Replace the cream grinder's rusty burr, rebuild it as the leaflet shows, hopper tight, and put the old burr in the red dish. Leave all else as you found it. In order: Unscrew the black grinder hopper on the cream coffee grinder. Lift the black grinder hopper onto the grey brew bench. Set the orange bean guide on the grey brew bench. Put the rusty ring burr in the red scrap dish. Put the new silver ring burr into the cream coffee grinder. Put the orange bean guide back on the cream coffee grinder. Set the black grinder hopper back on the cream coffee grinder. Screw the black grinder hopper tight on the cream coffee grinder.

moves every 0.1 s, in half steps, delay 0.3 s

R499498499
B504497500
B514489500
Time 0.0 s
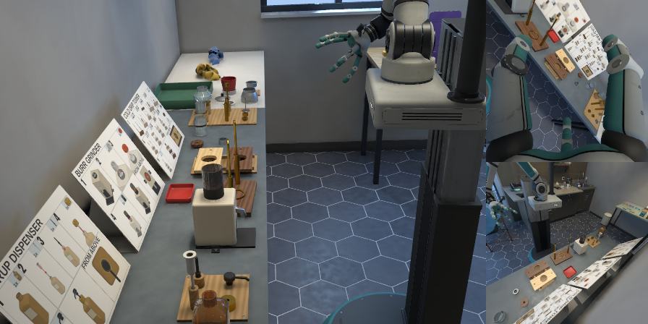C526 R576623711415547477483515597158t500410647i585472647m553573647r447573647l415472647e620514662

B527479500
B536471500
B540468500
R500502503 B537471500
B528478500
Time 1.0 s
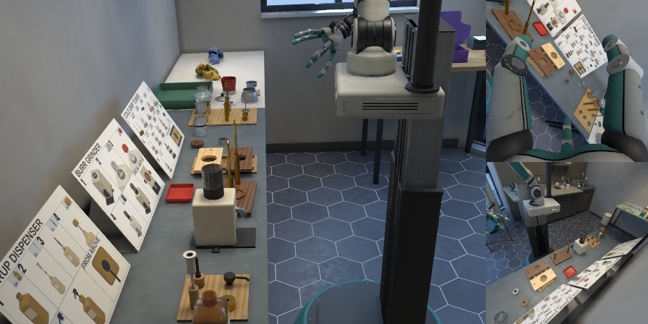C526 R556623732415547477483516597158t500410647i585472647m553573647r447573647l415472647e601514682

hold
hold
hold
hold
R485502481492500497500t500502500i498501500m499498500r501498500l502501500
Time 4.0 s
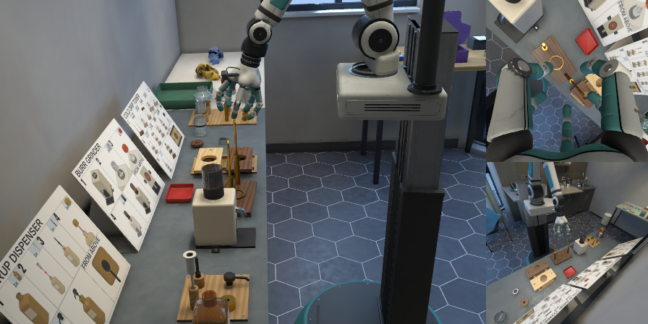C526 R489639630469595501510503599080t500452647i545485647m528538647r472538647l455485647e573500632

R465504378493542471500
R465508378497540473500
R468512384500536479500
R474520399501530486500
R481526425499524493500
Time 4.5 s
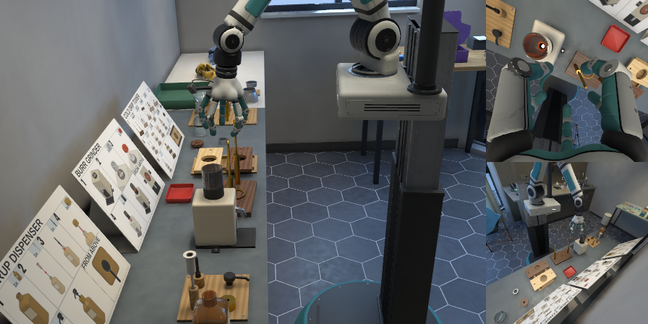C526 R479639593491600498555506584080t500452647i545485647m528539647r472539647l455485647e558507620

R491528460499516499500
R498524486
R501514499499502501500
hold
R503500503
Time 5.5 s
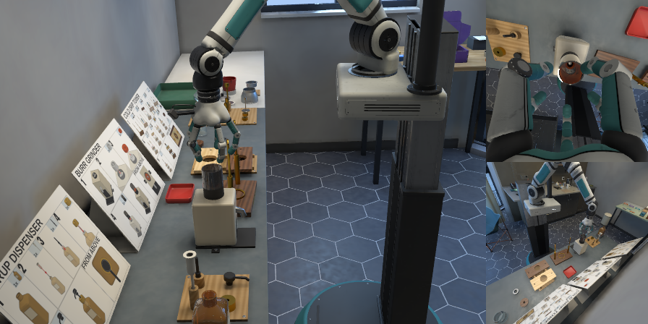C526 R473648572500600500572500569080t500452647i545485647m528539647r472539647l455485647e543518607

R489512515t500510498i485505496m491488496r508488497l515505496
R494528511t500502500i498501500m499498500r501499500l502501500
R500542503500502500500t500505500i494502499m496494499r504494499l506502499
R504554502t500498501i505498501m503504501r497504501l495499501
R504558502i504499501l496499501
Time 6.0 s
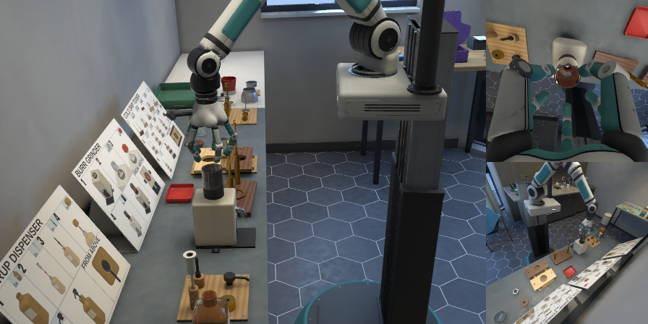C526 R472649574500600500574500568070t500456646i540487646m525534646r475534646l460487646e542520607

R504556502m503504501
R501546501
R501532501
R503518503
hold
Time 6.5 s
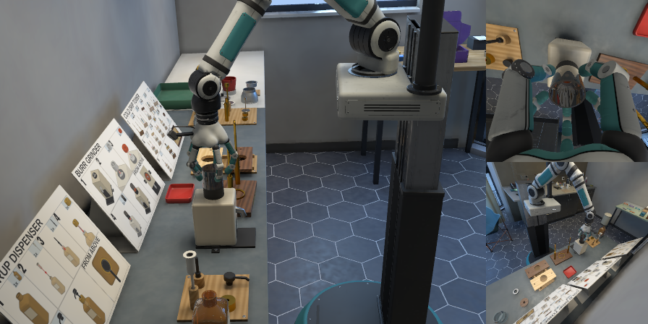C526 R471663574501600500574499567070t500457646i541487646m525534646r475535646l460487646e535527604

hold
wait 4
R504496502
hold
hold
hold
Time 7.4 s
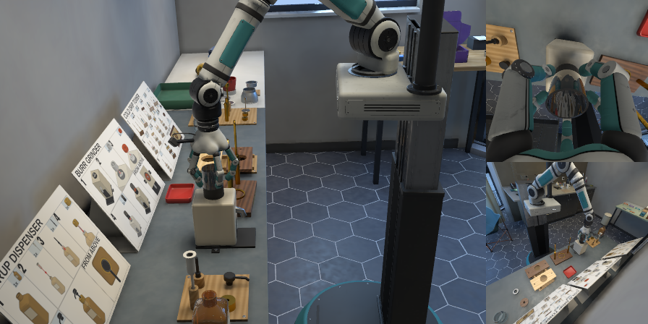C526 R471668574500600500574500567071t500457646i541487647m526535646r474535646l459487647e533529603

Rt500502500i497500500m498498500r501498500l503501500
Rt500506500i494502500m496495500r503495500l506502500
Rt500509500m495493500r505493500l505502500
Rt500504500i495502500m497496500r503497500l505502500
Rt500504500i495501500m497496500r503497500l505502500
Rt500502499i496501499m498497499r502497499l504501499
Rt500513495i483505493m489485493r510486493l517505493
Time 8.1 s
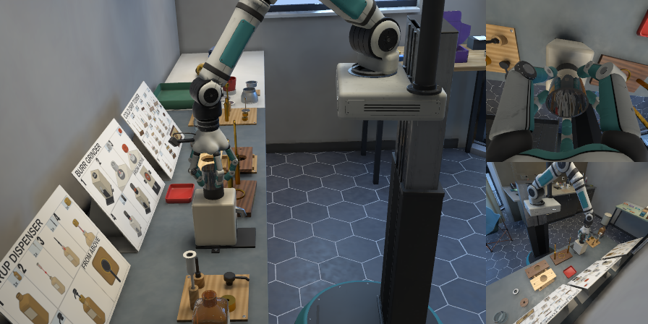C526 R472668574500600500574500567060t500463646i537488647m522531647r477531646l463488647e533529603

Rt500521490i472509485m482476485r517476486l528509485
R503496503499492501500t500522490i470510484m482475484r518476485l530510484
R503496503499474501500i472510485r517477486l528509485
R503494503500450500500t500520491i473509486l527510486
R504494502500422500500m486475486r518478487l527512486
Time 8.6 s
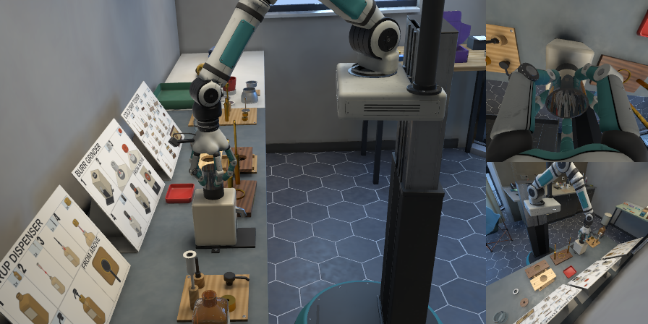C526 R472668574500600500574500567051t500467645i532489645m519527646r480527645l468489646e533529603

R504494502500402500500i473507487r518479487
R504494502500396500500
R504494502500394500500
R503494503500394500500l526510486
R503494503500394500500t500519492i474509487r516478488l526510487
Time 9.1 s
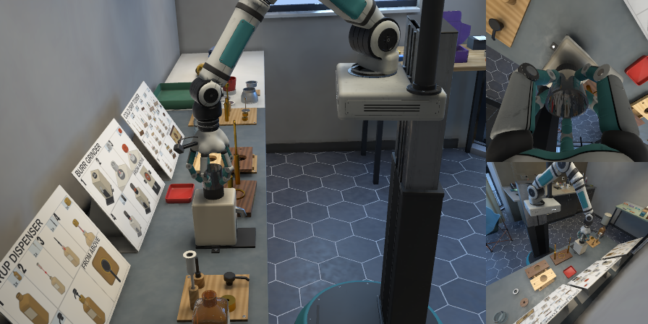C526 R472668574500600500529500596051t500467645i532489645m519527645r480527645l468489646e533529603

R503494503500394500500r515478488
R503494503500396500500m485477487
R503494503500396500500
R503494503500394500500
R503494503500394500500
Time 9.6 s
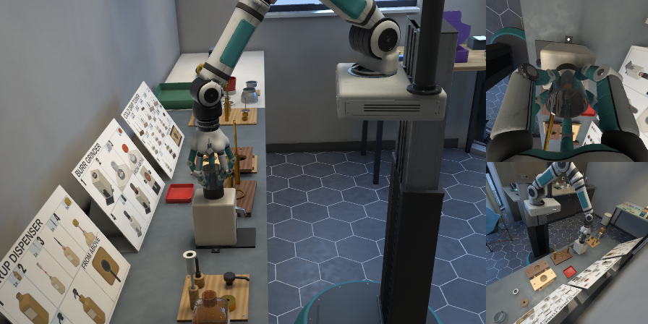C526 R472668574500600500429500571051t500467646i532489646m520527646r480527645l468489646e533529603

R503494503500396500500i475509487r515479488l525510487
R503494503500396500500
R503494503500394500500
R501494501500394500500
R501494501500396500500
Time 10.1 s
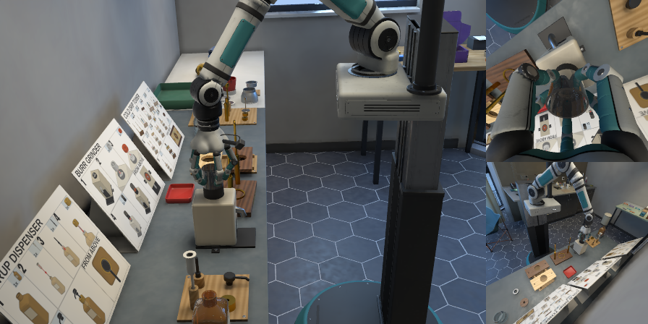C526 R472668574500600500400500491051t500467646i532489646m520527646r480528645l468489646e533529603

R504494502500396500500
R504494502500396500500t500518492i475509488m486477487r514479489l524510488
R503494503500394500500
R503494503500394500500
R504494502500396500500
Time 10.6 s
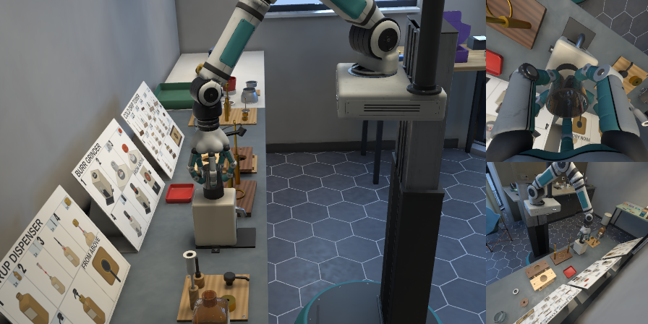C526 R472668574500600500452500412051t500467646i532489646m520527646r480528645l468489646e533529603

R504496502500396500500
R504496502500394500500
R504494502500394500500
R504494502500396500500
R504496502500396500500
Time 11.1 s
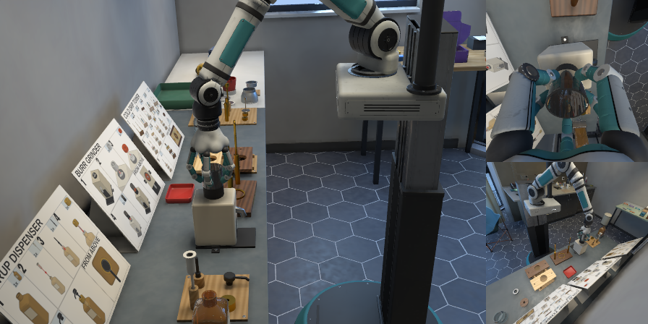C526 R472668574500600500555500416051t500467646i532489646m519527646r480528645l468489646e533529603

R504494502500398500500
R504494502500418500500
R503496503500444500500
R503496503499472501500
R504496502499490501500
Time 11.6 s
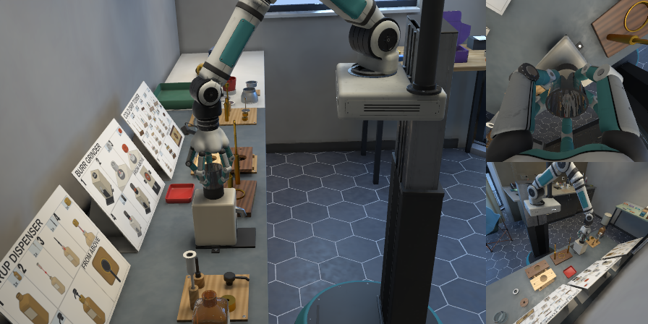C526 R472668574500600500599500488051t500467646i532489646m519527646r480527645l468489646e533529603

Ri476509488m487477488l524511488
hold
Rt500514495i481507492m490482492r511484492l518508492
Rt500505499i493503498m496494498r504494498l506503498
R503496503500502500500t500499500i500500501m499500500r499500500l500499500
Ri501500500m500501500
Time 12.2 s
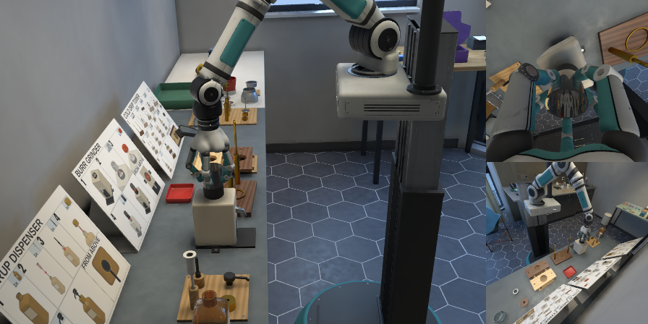C526 R472668574500600500599500514052t500466646i533489646m520527646r480528645l467489646e533529603

R503496503500502500500t500500499r500500499l500500499
Rt500500499m501500499r500500499l500500499
R501498501500506500500t500498500i502500500m502502500r499502500l498500500
R503498500500522500500t500495500i505499500m504505500r497505501l495499500
R503496500500544500500t500494501i506499500r497505501
R501496501500572500500t500496501i504499500r498503501
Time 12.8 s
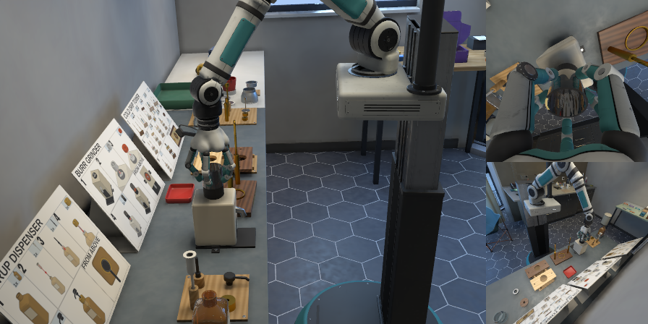C526 R472667574500600500599500513056t500464646i535488646m521529646r479529645l465488646e533529603

R501498501500592500500
R503498503500600500500r499500500
R501498501499600501500
R501498501499602501500l500500501
R503498503500602500500
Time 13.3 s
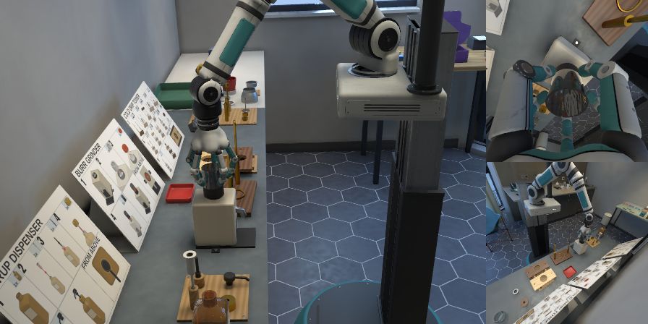C526 R472667574501600500589500455068t500458647i540487647m524534646r476534647l461487646e533529603

R503498503501602499500
R503498500500602500500
R503498500500602500500
R503496503500602500500
R503496503500602500500
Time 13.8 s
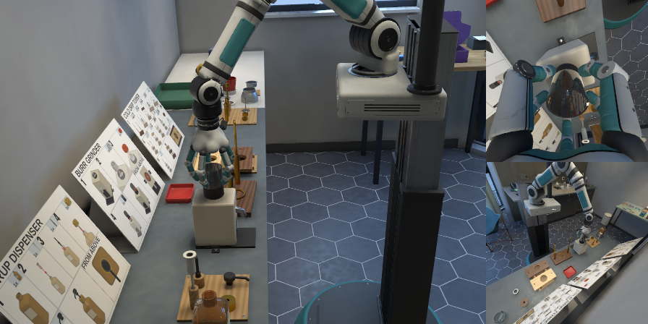C526 R472667574500600500515500401068t500458647i540487647m525534646r475534646l460487647e533529603

R501498501500602500500
R503498500500600500500
R503498500500600500500
R503496503499602501500
R503498503499602501500
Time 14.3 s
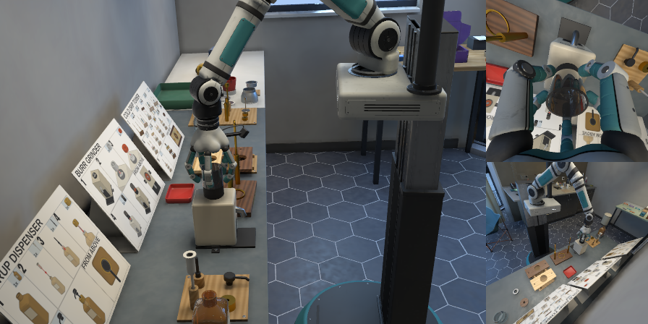C526 R472667574500600500428500430068t500458647i540487647m525534646r475534646l460487647e533529603

R503498503500602500500
R503498503500602500500
R501498501500602500500
R503498500500598500500
R503498500500582500500
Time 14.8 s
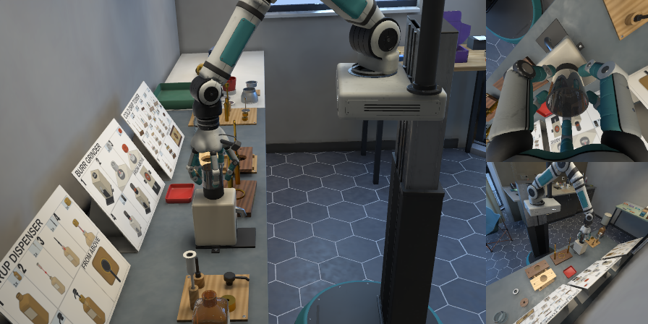C526 R472667574500600500400500508068t500458647i540487647m525534646r475534646l460487647e533529603

R503496503499562501500
R503496503499534501500
R503498503500512500500
hold
hold
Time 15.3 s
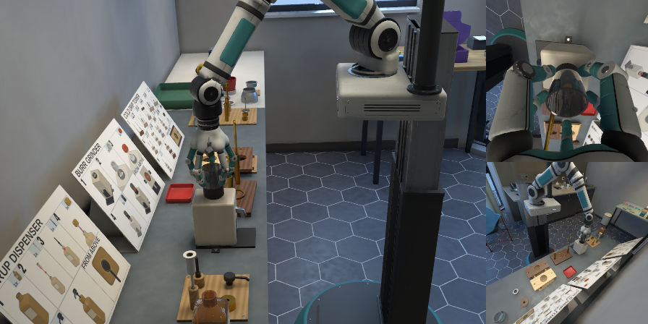C526 R472667574500600500439500580068t500458647i540487647m525534646r475534646l460487647e533529603

Rt500502500i498500500m500499500r501499500l502501500
Rt500506500i495501500m498497500r503496500l505502500
Rl505502500
Rt500506499i495502500m498497500r503496500l506502499
Rt500504500i496502500m498497501r503496500l505501500
Rt500501500i496502500m498497500l503501500
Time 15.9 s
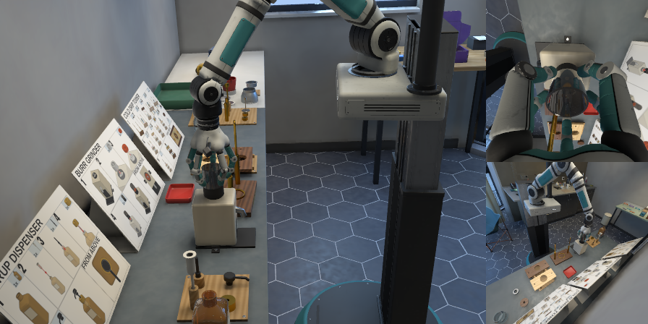C526 R472667574500600500441500581062t500462647i537488647m524532646r477531646l463488647e533529603

Ri501500500m497496500r501500500l500500499
R501498501t500509497i487504496m493491496r507490496l513504495
R501498501500496500500t500518492i476508489m487482490r514481489l524508489
R501496501500480500500t500520491i473509487m485480488r516478487l527509487
R501496501500460500500t500517493i476507489m488482491r514481490l524508489
R501496501499432501500t500516494i478507490m489483492r513482491l522507490
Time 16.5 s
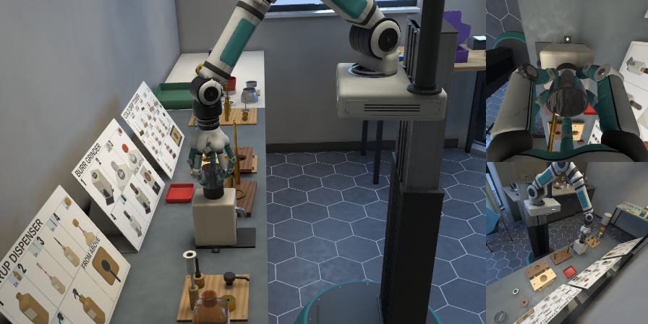C526 R472667574500600500441500581055t500464647i535489647m521529647r479529647l466489647e533529603

R501496501499408501500t500515494i479506491m490484492r512482491l521507491
R501496501500398500500r512483491
R501496501500396500500t500514494i480506491m490485493r511484492l520507491
R501496501500396500500m491485493
R501496501499396501500i481506492l519507492
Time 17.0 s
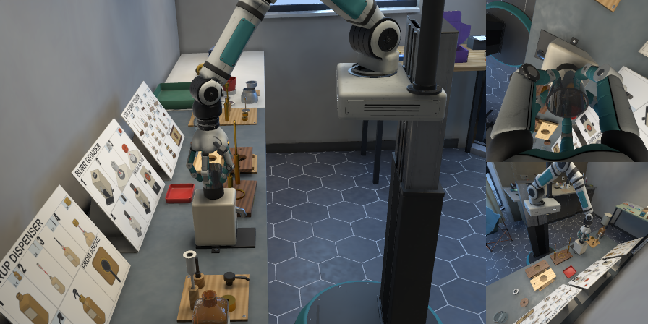C526 R472667574500600500410500544052t500467646i533489646m520528646r480527646l468489646e533529604

R501496501499396501500
R501496501500396500500
R503496500500396500500
R503496500500396500500m491486494
R504496502500396500500i481505492
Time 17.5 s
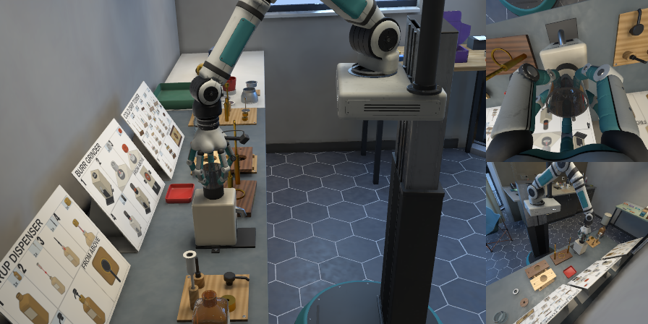C526 R472667574500600500413500451052t500466646i533489646m520528646r480527646l468489646e533529604

R504496502500396500500
R503496503500396500500
R504496502500396500500
R504496502500396500500
R504496502500396500500
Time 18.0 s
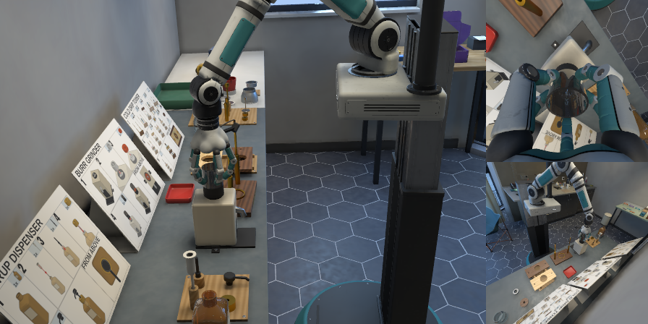C526 R472667574500600500491500400052t500467646i533489646m520528646r480527646l468489646e533529603

R504496502500396500500
R503496503500396500500
R503494503500396500500
R503494503500400500500
R503492503500420500500t500513495m492485493r510484492l518507492
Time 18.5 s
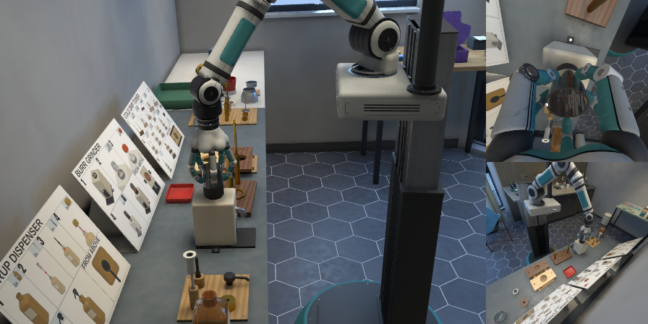C526 R472667574500600500577500436052t500467646i533489646m520528646r480528646l468490646e534528603

R503492503500446500500
R501492501500472500500
R503496500500490500500
hold
hold
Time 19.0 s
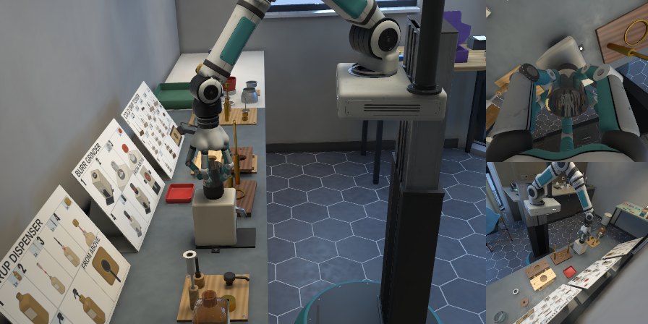C526 R472666574500600500600500510052t500467646i533489646m520528646r480528646l468490646e534528604

R503482503i481506492r509483493
R503466503
R503456503
R504454499499500501500
R505458482497496505500
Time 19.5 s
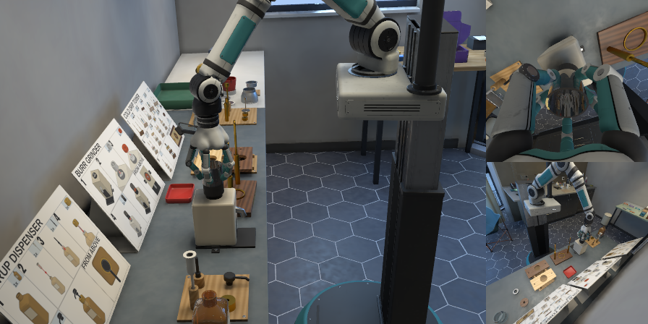C526 R472666574500600500599500514052t500467646i533489646m520527646r480528646l468490646e535527604

R509470462494492511500
R516492440486488529500
R522512426476486545500
R526530431469486549500m492486494r509483492l518506492
R526544442469486547500
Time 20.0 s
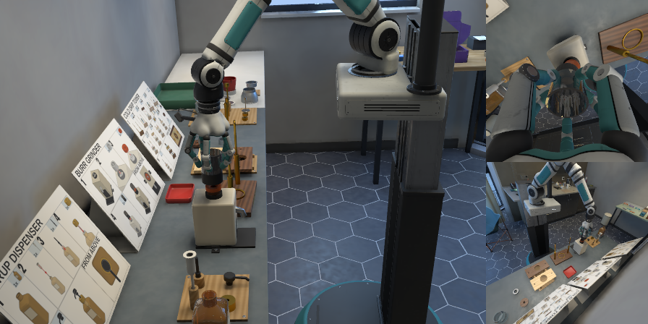C526 R472655570496600498598504517052t500467646i533489646m520528646r480528646l468490646e541521605

R524556449474488540500
R526574442485488522500
R529590436499488499500
R524594446518490473500
R519588464533492456500
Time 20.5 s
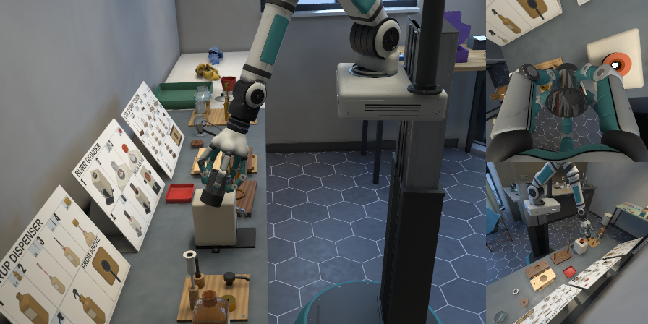C526 R476662553462589475587543523052t500467646i533489646m520528646r480527646l468490646e545521598

R516586485538496452500
R517588504536498454500
R512578511526500466500
R508558509512502484500
R505530506
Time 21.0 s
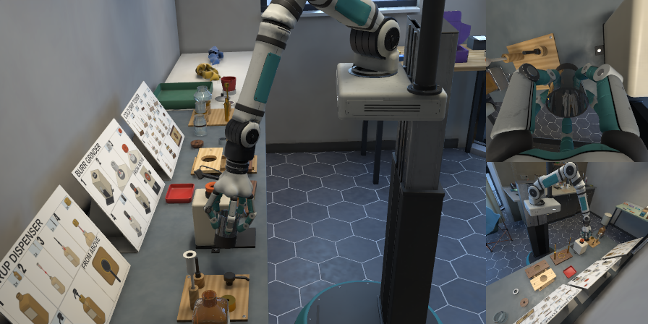C526 R483689540484598488591519536052t500467646i533489646m520528646r480527646l468490646e535541584

R504508504500500500500
hold
hold
R500508500
R500518500
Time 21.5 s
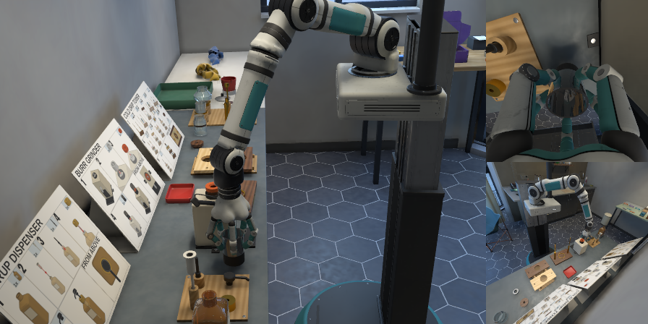C526 R485702542500600500593500536052t500467646i533489646m520528646r480527646l468490646e530556579

R503518503
R503512503
hold
R503500500r508482492
hold
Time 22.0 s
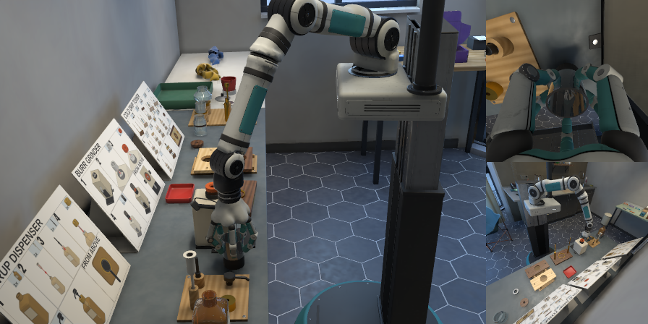C526 R485705542501600500593499536052t500467646i533489646m520528646r480527646l468490646e529558579

hold
R503498503t500510497i485504495m494490496r506487495l514505495
Rt500503499i495502499m498496499r502495499l505502499
Rt500499500i501500500m501500500r500501500l500501500
R501498501l499500500
Rm500501500r500501500
Rt500499500i500500499m500501500r499500500
Rt500497500i502499500m502502500r498502500l498499500
Rt500493500i506498500m504505500r496505500l494498500
Rt500495500l493498500
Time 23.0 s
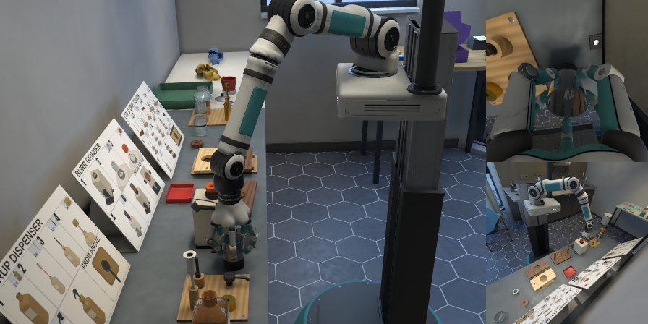C526 R485706542500600500593500536056t500465647i535489647m521529646r479529646l466489647e529559579

Ri503499500m502503500r498503500l496499500
R503494503t500499500
R503482503
R501464501
R503444500
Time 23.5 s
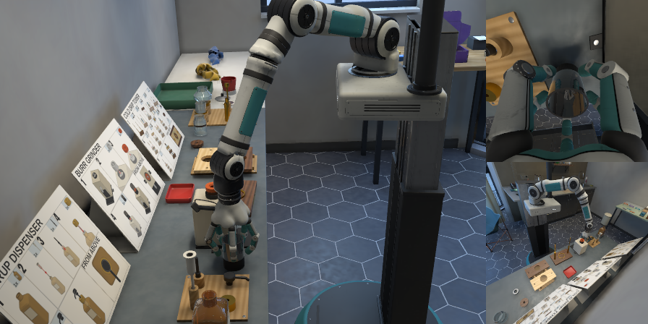C526 R485706542500600500593500536068t500458647i540487647m525534646r475534647l460487647e529559579

R501426501497500505500
R496408504485502519500
R490396509474504534500
R484400527467506544500
R482412540465508545500
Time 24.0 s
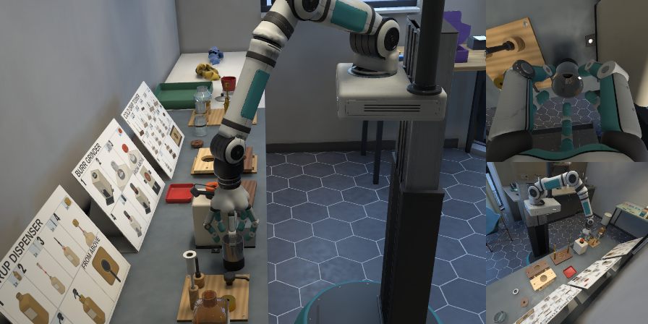C526 R484693542497600497593504536068t500458647i540487647m525534646r475534647l460487647e532550581

R478424563480512526500
R471434585502518496500
R468458593519520470500
R471484588526518455500
R475504577528516453500
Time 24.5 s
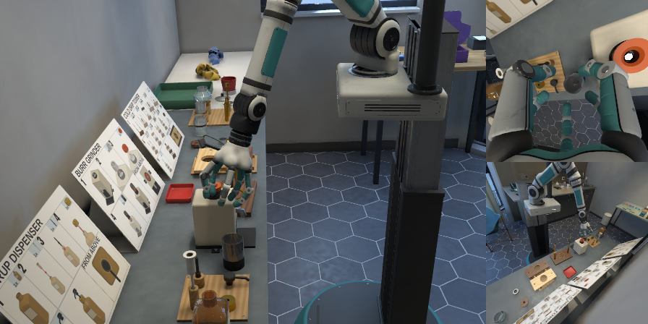C526 R479671549466591476589539525068t500458647i540487647m525534646r475534647l460487647e542525595

R481520563520512463500
R489532545512510478500
R497538524
R501534507
R501520501
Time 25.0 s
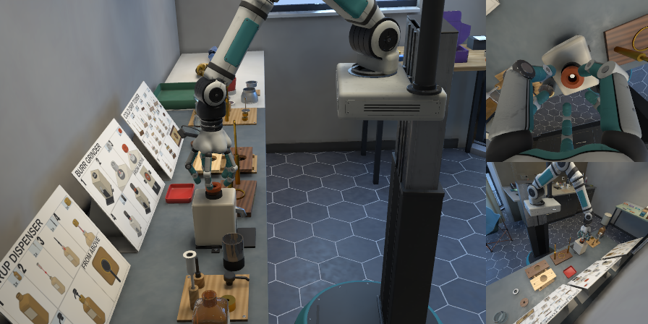C526 R472669572498600498599502514068t500458647i540487647m525534646r475534647l460487647e535528603

R501506501500500500500
hold
hold
Rt500501500i499500500m500499500r501499500l501500500
Rt500505500i496501500m498497500r503496500l505501500
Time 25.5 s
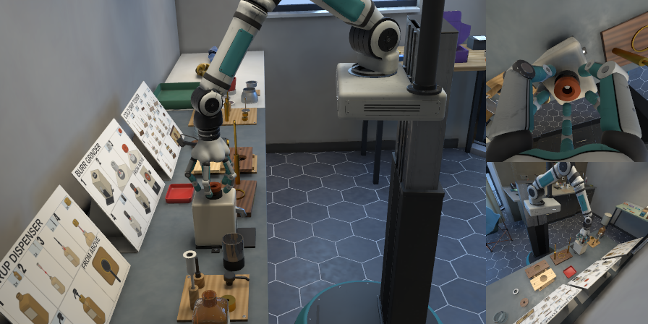C526 R471675574500600500599500512068t500458647i540487647m525534646r475534647l460487647e530533602

Rt500508500i493502500m496494500r505494500l508502500
Rt500510500i490503500m494492500r506492500l510503500
Rt500511500i489504500m493491500r506491500l511504500
Rt500511500i489504500m493491500r507490500l511504500
Rt500511500i489504500m493490500r507490500l511504500
Rt500501499i497501499m496495500r501498499l503501499
Rt500505497i493502496m496495496r505493495l507502496
